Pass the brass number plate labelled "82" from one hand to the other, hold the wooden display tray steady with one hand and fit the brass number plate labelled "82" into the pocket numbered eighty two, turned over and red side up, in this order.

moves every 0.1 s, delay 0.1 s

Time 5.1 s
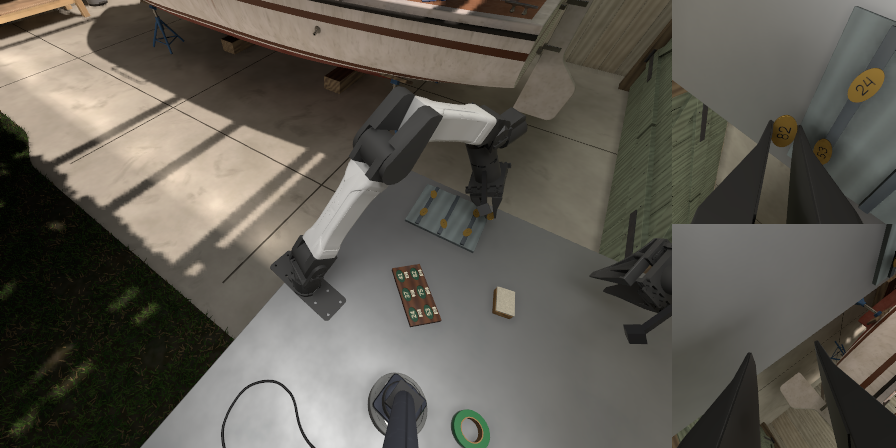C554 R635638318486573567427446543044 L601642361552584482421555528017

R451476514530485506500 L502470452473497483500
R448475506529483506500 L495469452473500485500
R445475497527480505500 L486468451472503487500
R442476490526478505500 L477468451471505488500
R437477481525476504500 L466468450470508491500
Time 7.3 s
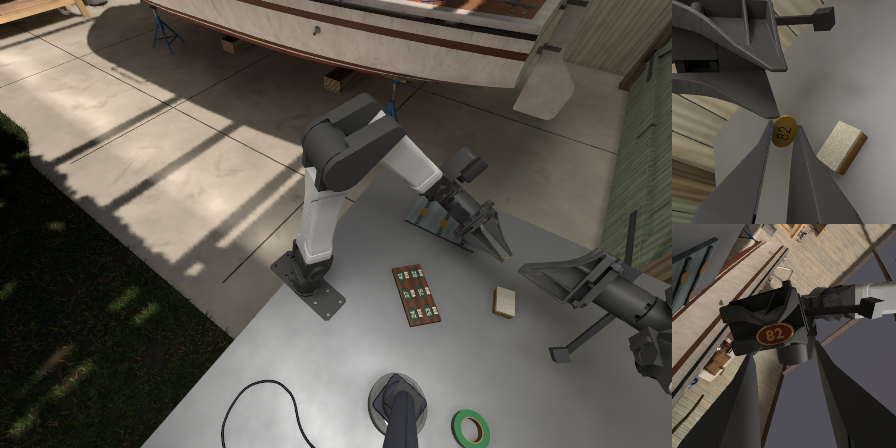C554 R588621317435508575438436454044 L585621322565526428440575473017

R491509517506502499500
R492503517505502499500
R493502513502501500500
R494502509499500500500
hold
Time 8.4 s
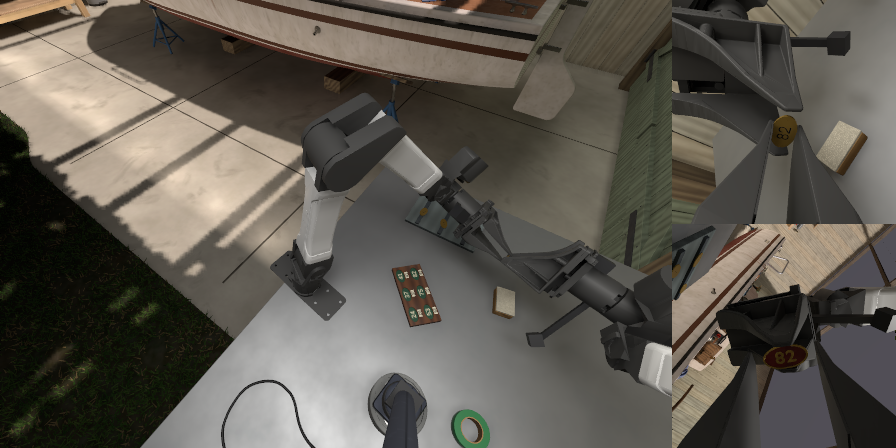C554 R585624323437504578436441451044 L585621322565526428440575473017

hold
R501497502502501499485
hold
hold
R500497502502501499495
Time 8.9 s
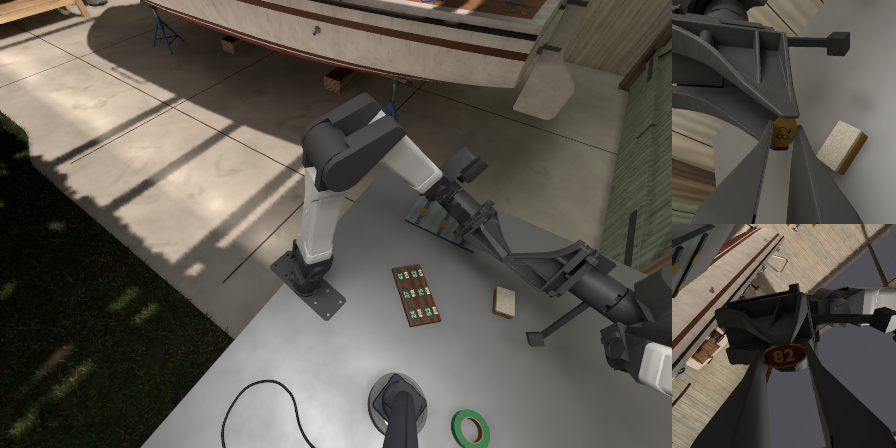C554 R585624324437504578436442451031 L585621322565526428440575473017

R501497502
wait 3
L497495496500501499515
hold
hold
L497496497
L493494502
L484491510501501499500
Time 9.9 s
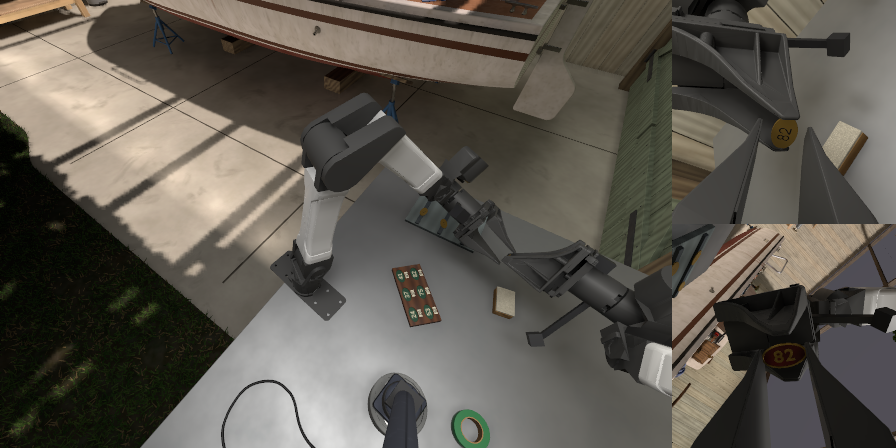C554 R585624324437504578435442451031 L585621322565526428440576473032

L476491507507504498500
L470491494517507497500
R502498503500501500500 L468493479525511495475
R503499505496502503500 L467499471528514496500
R502500510490503506500 L468506467528517497500
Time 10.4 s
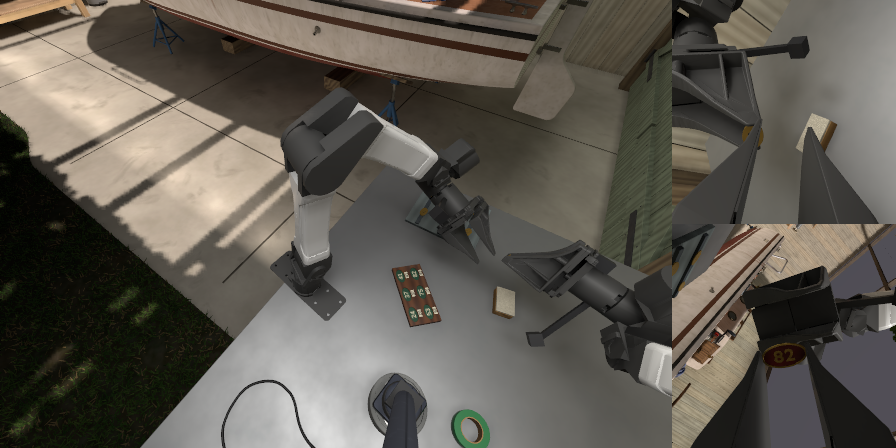C554 R585624323437504578435441451031 L573621320559539429439579493025

R501501518484505510500 L467512466528518499500
R499503525479506512500 L466514471528518499500
R494506527477506512500 L465515475527519499500
R490508526476505511500 L466517481525520499500
R489509525476506511500 L465520484525521499500
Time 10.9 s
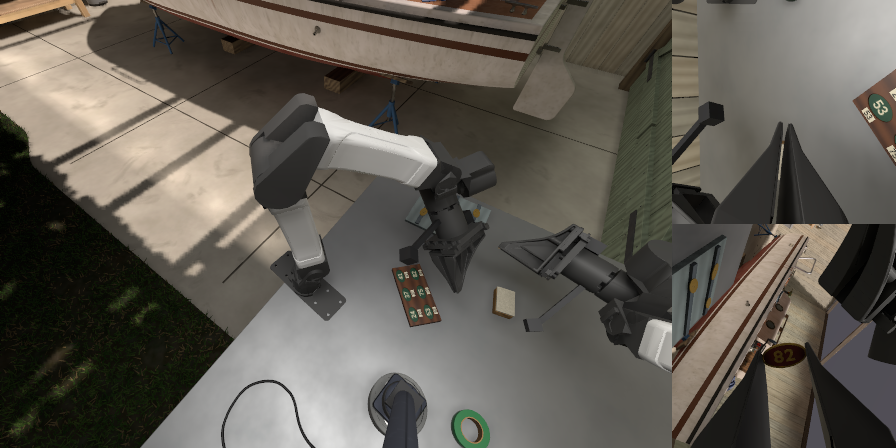C554 R585624331441515579443422473031 L557627305540568439448572546004

R487509523476507510500 L466521489525521499500
R485510521476507508500 L468520493525520499500
R483511520475507507500 L470520496525520498500
R482512518475508507500 L473519499525521497500
R481513516474509506500 L477518501525521496500
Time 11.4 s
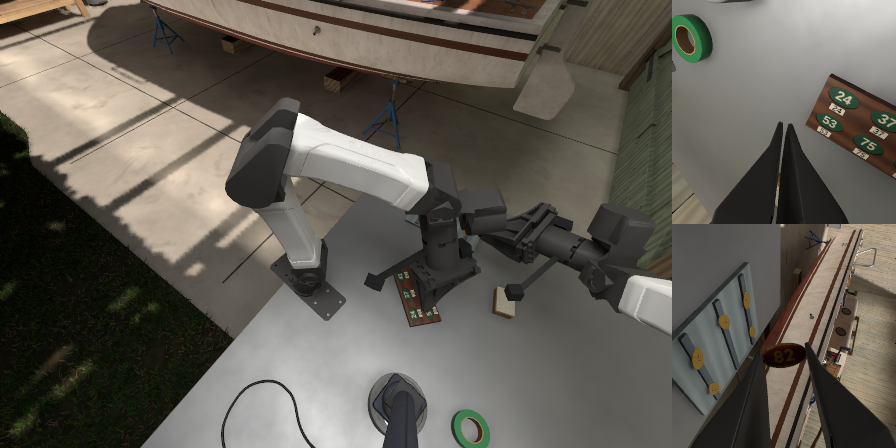C554 R578628341445537575455411511031 L543636299525588460473546585004

R480513513475509504500 L483516503525521495500
R478513511474509502500 L487515503525521493500
R477513507475509501500 L493514502524520491500
R477515504475509500500 L500514501523520489500
R477516500475510498500 L510515499522520487500
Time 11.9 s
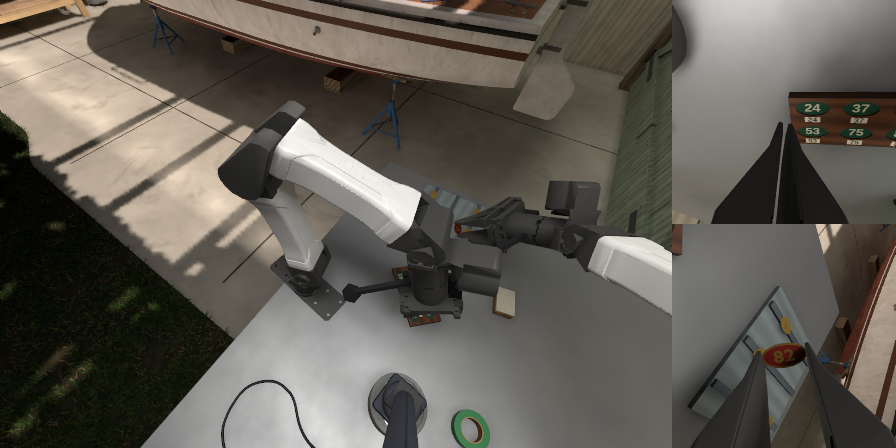C554 R569633347452562562465422552031 L537643299527596490508508599004

R478516496475510496500 L516516500519516489500
R479515493476510494500 L518517502513511493500
R480515490476510493500 L515513504507506497500
R481515486477510491500
R482516482478509489500
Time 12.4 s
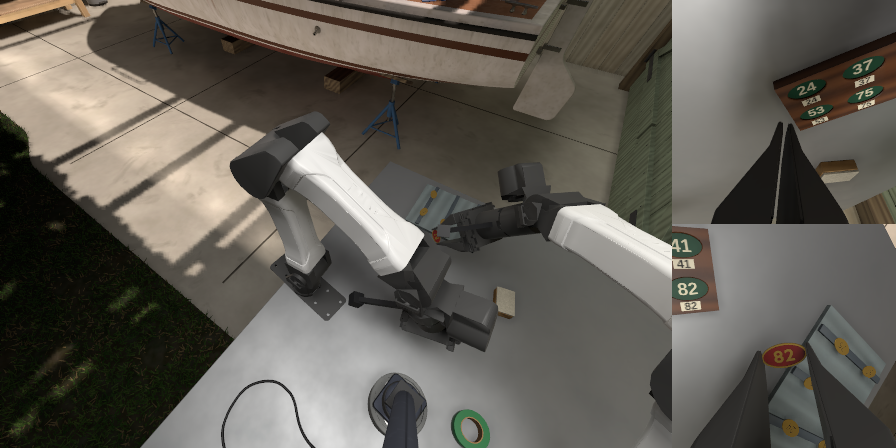C554 R559639344465586538473452583031 L543649299541591506530481594004

R484516479478509487500
R485517476479509485500
R487518472481509483500
R490519475485506485500
R494518483490504489500
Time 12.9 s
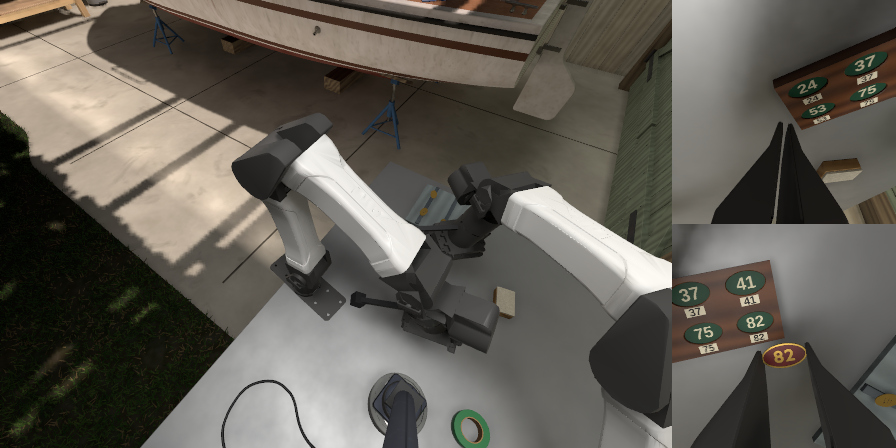C554 R551646333489599510480488597031 L544649299541591506530480593004

R498515491494503493500
hold
hold
hold
R501507501498499500500 L501508504498495499500
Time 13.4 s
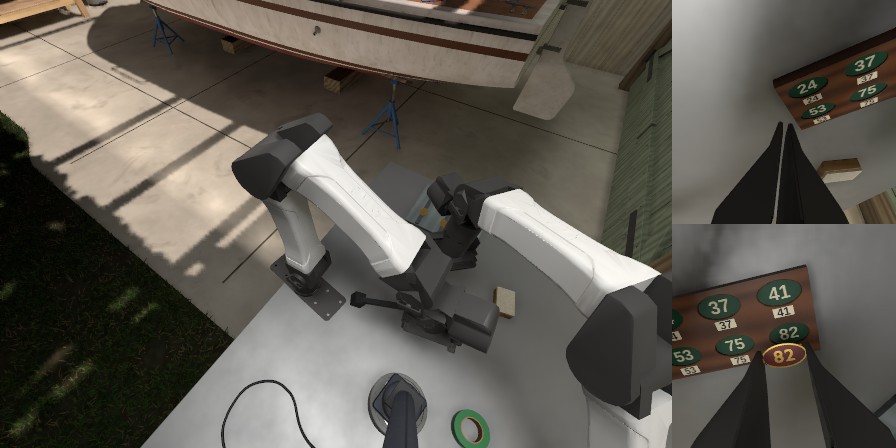C554 R550650329499600501483499599031 L544649299541591506530480593004

R502510503497498500500 L502513506495491499500
R501512502497498500500 L500518506495491500500
R501512502497499500500 L499518504
R502512502 L499515501499498500500
R501512502 L499513500
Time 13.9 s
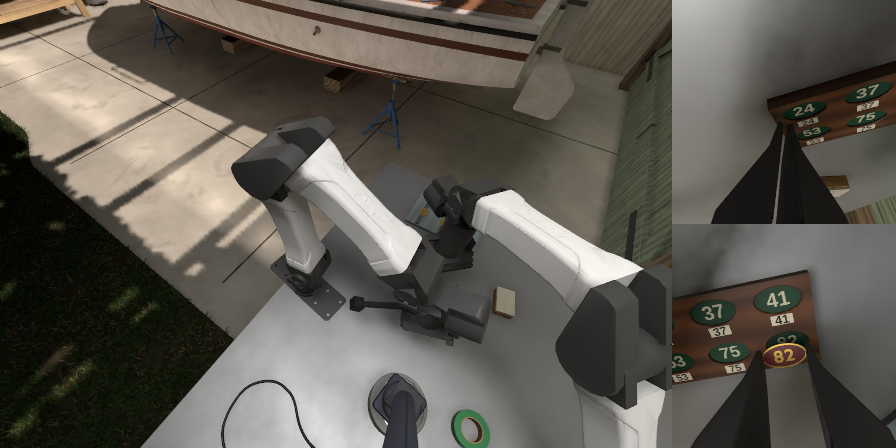C554 R550654330499600498481501598031 L544655301542591505522484596004

R501509502 L495512499500499500500
L491513499500500499500
L490513499
R501507500
hold
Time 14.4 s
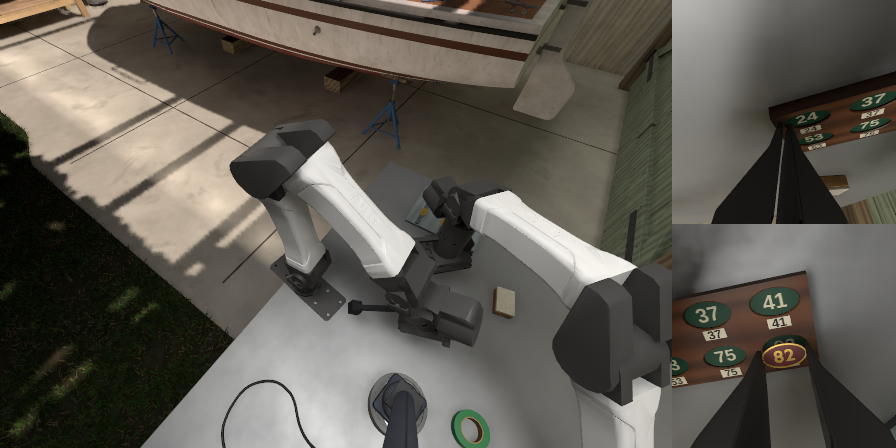C554 R550655330499600498481501598031 L544657301546589506521483596004

L491513500500500504500
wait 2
R499508501499500501500
R497509502
R498509502
R499507503
hold
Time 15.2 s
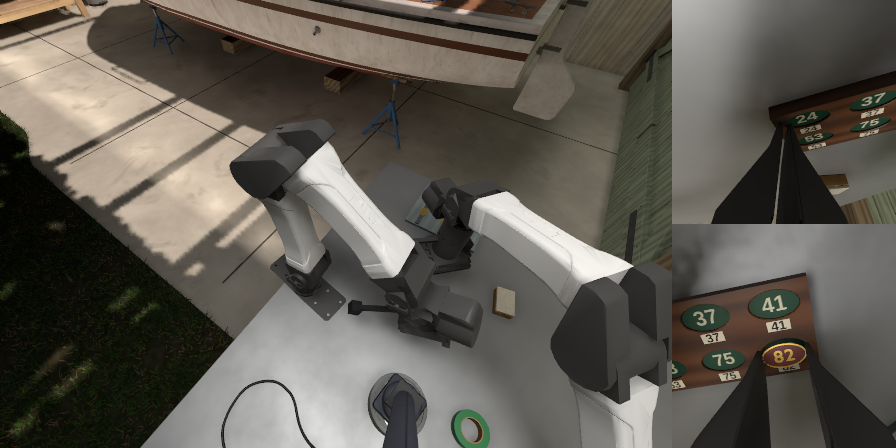C554 R550656330499600498481502598031 L544657301546589506521483596004

hold
R496501504501500502500
R495500505502500502500
R497500505
R498500504
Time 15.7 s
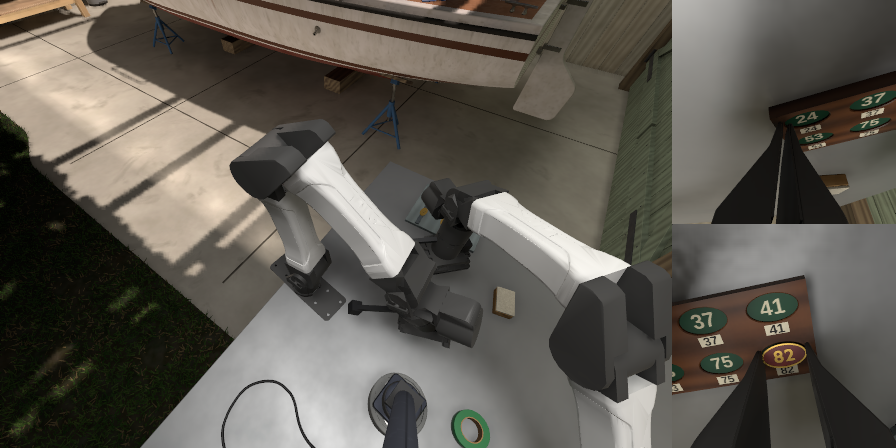C554 R549656330499600498481501598031 L544657300546589506521483596004

hold
hold
R499497501
R500494499500499500500
R499494498
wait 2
R499495501501500501510
R499495501501500500506
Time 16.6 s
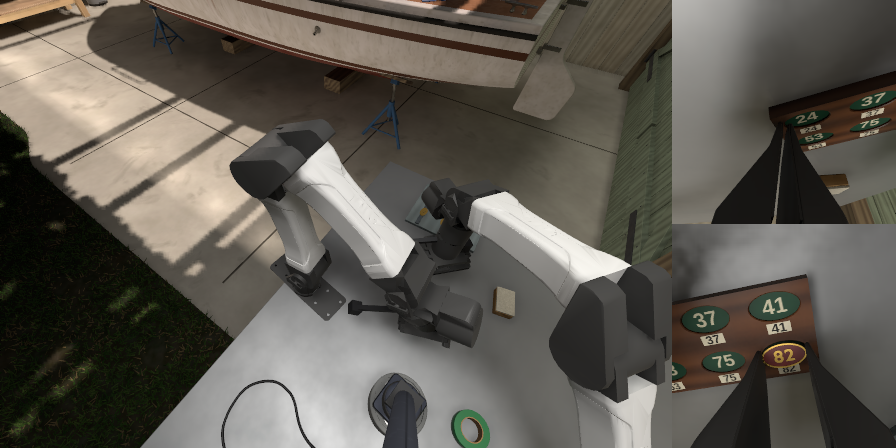C554 R550656330499600497481502598031 L544657300546589506521483596004

hold
hold
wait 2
R499494501501500503500
R499494501500500507470
R498494500500499512500
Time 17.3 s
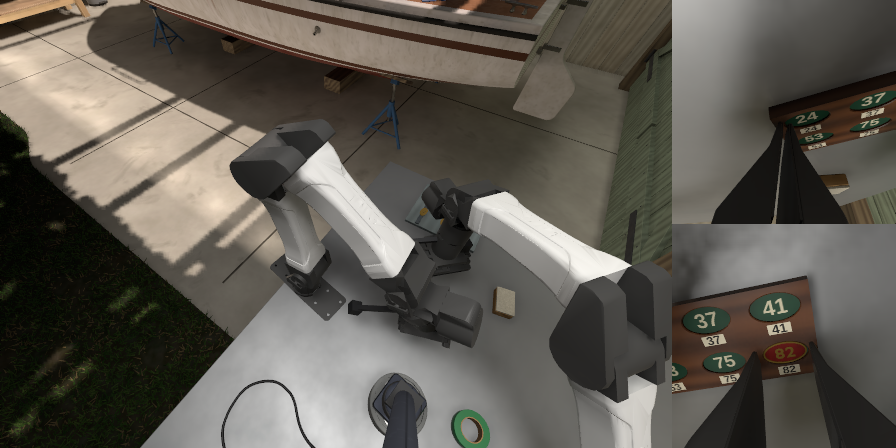C554 R549656330497600497481502598037 L544657300546589506521483596004

R499496500500500514500
R501500501500500510500
R501503501500500505500
R501506501
R501507501
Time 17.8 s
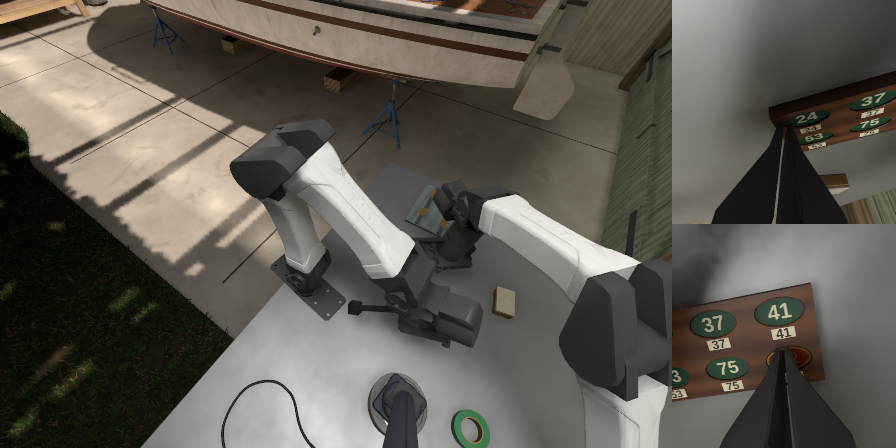C554 R549656329483598494481502598003 L544657300546589506521483596004

R502507501
hold
hold
R501496501
R500486501501500500500
R502480500
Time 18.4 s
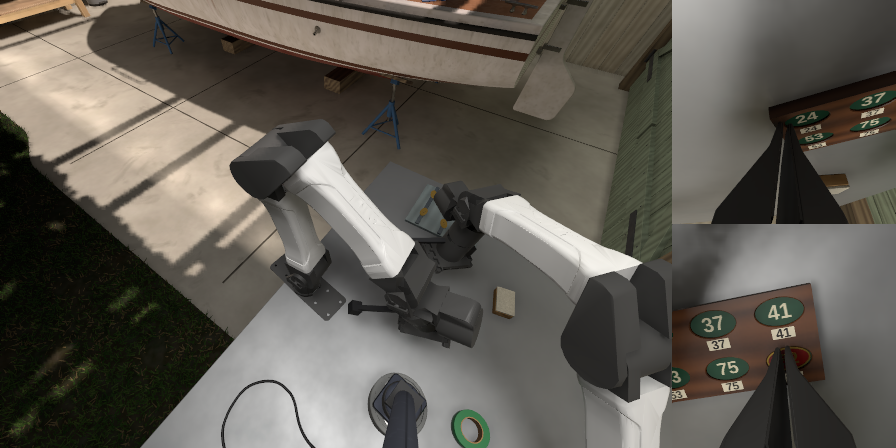C554 R548656329482598495481502598003 L544657300546589506521483596004

R503478500 L491510500
R502473497 L495498499500500502500
R504467495503500501526 L499483499499500500500
R505465492 L497471497
R505467490 L496461494498500498526
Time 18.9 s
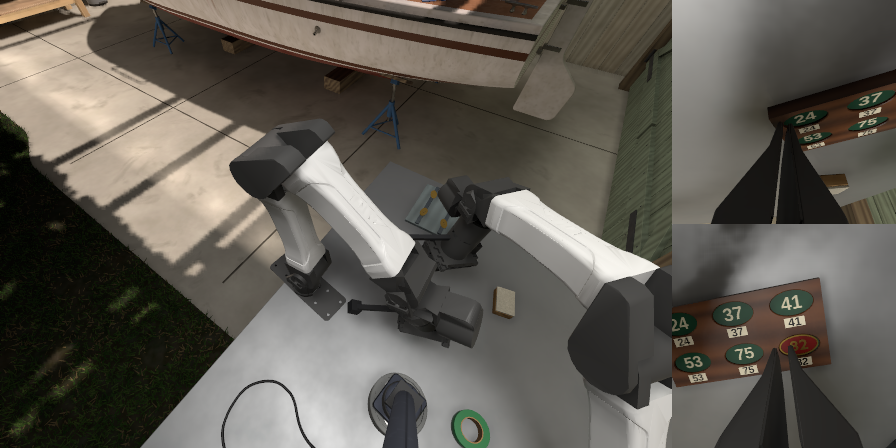C554 R550650327483598493481503598019 L543655301545589507521482596004

R506468488 L492456493
R507471487502500500500 L489455495
R507477487 L485455497
R506484489 L484458498
L487466498
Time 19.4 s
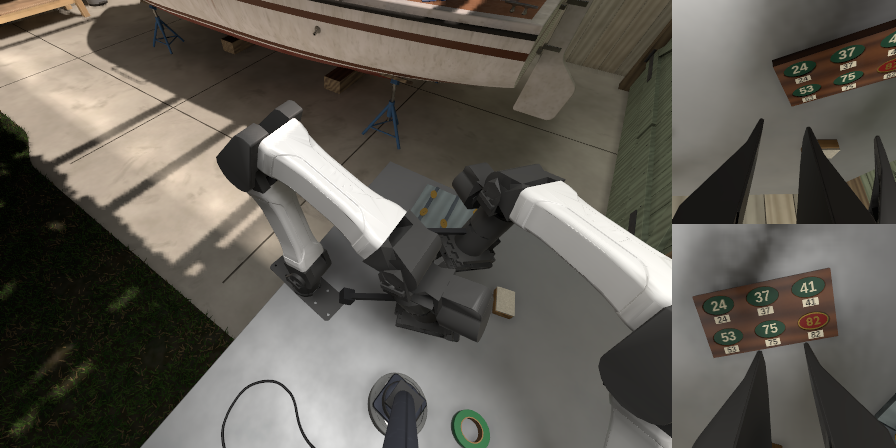C554 R551638322482598496481500598029 L539637299546589505521483596030

L492476499
L496486500
hold
R504495496
L501494500
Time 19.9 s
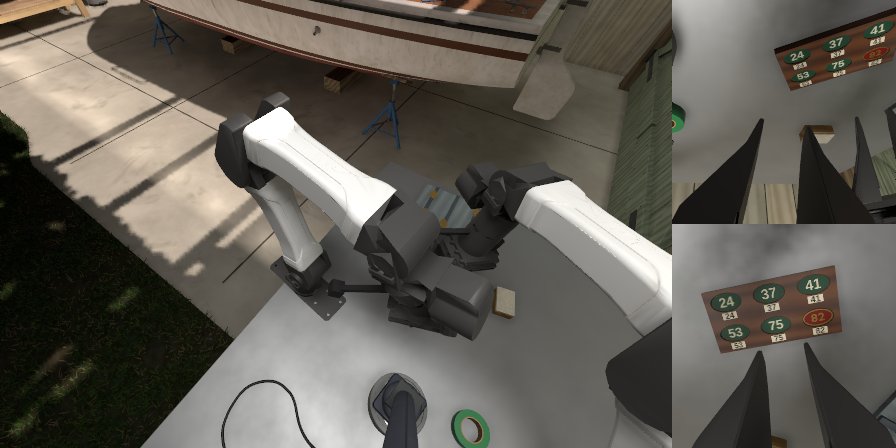C554 R552637321482598496481501598029 L535629299545589505521483596030

hold
hold
hold
hold
hold
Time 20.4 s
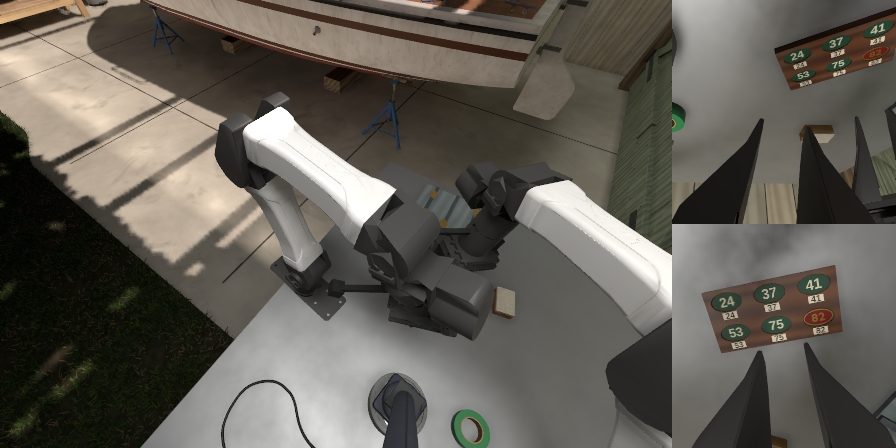C554 R552637321482598496481501598029 L535629298545589505521483596030

hold
hold
hold
hold
hold
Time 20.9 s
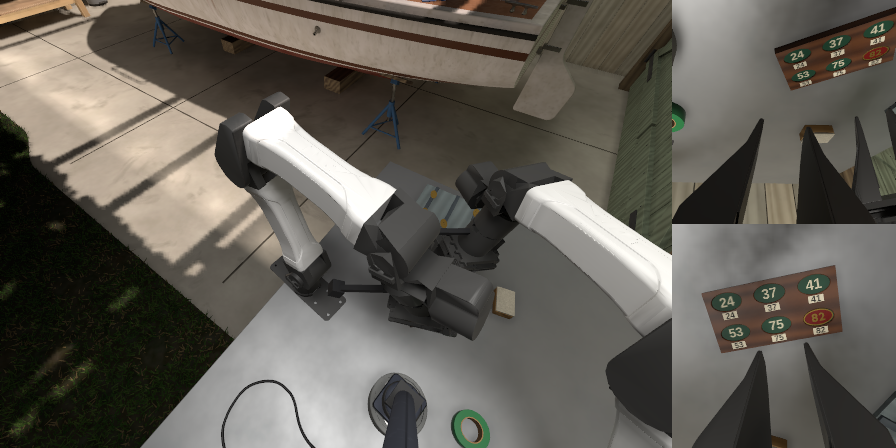C554 R552637321482598496481501598029 L535629298545589505521483596030

done
